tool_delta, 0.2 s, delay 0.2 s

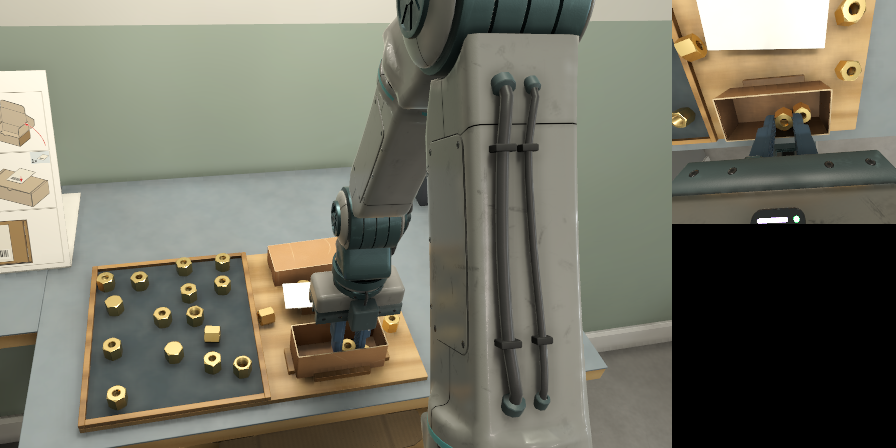R 74 654 522, 0 100 0, 97 0 23, 21. Base. Camera 1509, 6 65 76, 100 -9 0

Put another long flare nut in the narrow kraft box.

R499514511500500500491 B500500500
